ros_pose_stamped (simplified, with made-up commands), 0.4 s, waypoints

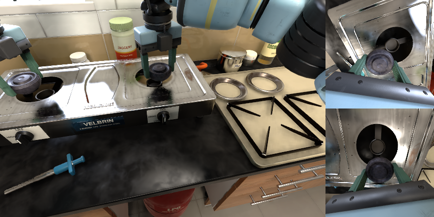R 620 -92 983, 0 -1 -100, 26 -97 1, 70. L 620 264 994, 1 -1 -100, 86 -50 1, 70. Base. Head -12 45. Camera 219 -17 1231, 69 -15 -71, -21 -98 0
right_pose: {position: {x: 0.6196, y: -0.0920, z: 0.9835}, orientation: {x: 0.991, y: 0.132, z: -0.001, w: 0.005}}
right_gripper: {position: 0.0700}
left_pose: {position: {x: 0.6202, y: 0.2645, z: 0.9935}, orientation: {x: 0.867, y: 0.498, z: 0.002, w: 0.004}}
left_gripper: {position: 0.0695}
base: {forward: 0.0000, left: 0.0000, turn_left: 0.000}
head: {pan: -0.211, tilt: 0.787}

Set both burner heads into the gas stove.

right_pose: {position: {x: 0.6195, y: -0.0920, z: 0.9842}, orientation: {x: 0.991, y: 0.133, z: -0.001, w: 0.005}}
right_gripper: {position: 0.0549}
left_pose: {position: {x: 0.6199, y: 0.2643, z: 0.9943}, orientation: {x: 0.867, y: 0.498, z: 0.002, w: 0.004}}
left_gripper: {position: 0.0552}
base: {forward: 0.0000, left: 0.0142, turn_left: 0.000}
head: {pan: -0.209, tilt: 0.786}
